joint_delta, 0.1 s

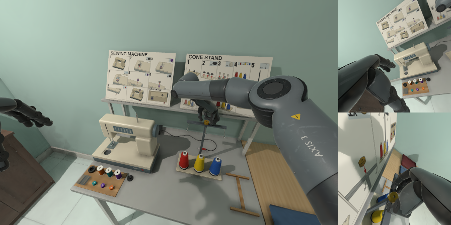R joints 103 33 -112 58 107 -105 152, 662 -225 321, 0 -1 -100, -43 -90 1, 37, tips 17 20 123, 26 73 125, 6 73 124, -13 40 66. L joints -9 83 58 127 -87 99 -145, 360 300 518, 5 -4 -100, -100 -7 -5, 96, tips 17 13 122, 29 -106 123, 6 -107 125, -18 -107 121. Torso joints 734. Base. Head -3 34. Camera 140 -4 728, 83 -4 -56, -5 -100 0

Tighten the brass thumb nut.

R544600476711388620372499t500500500i500499500m500500500r500500500 L501502500499501500501500 B500500500
